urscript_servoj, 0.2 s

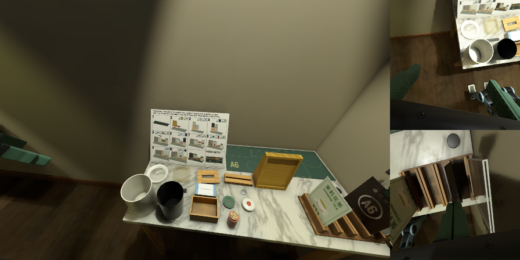R joints 101 76 -85 77 89 -86 1, 461 -591 197, 0 0 -100, 0 -100 0, 1. L joints 145 98 -92 130 -78 94 -166, 343 421 393, 39 -15 -91, -35 -94 0, 110. Torso joints 460. Base. Camera 165 10 632, 78 9 -62, 12 -99 0
servoj([1.7674, 1.3233, -1.4878, 1.3467, 1.5457, -1.5054, 0.0197]) # right
rq_move(254) # right
servoj([2.5292, 1.7189, -1.6031, 2.2635, -1.3566, 1.6420, -2.8961]) # left
rq_move(0) # left
set_torso([0.460])
set_base([0.000, 0.000, 0.0000])

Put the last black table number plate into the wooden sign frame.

servoj([1.7764, 1.3256, -1.4812, 1.3498, 1.5454, -1.5197, 0.0196]) # right
set_base([0.000, 0.000, 0.0001])
